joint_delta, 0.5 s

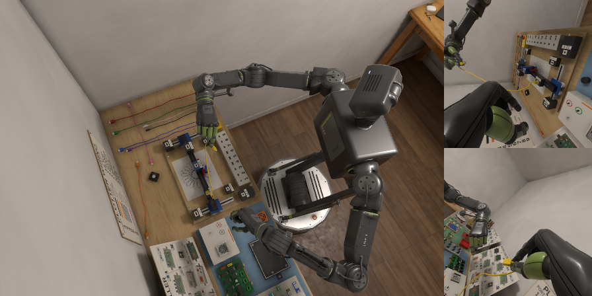R joints 77 24 -41 66 123 -68 -61, 577 -22 400, 15 71 -69, -8 70 71, 0, tips 14 43 125, 16 55 126, 6 43 69, -10 41 61, -22 40 55. L joints 57 64 -42 107 93 -58 -70, 532 250 245, 67 0 -74, 0 100 0, 12, tips 15 -28 124, 15 -66 126, 7 -43 74, -10 -40 66, -21 -39 60. Torso joints 466. Base. Camera 645 416 1424, -9 -37 -92, -98 17 3

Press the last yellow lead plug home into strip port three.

R478513501535493511502500t501506498i501494498m500500500r500500500l500499500 L502497499500497499503499t500500500i500500500m500499499l500500499 B500500500
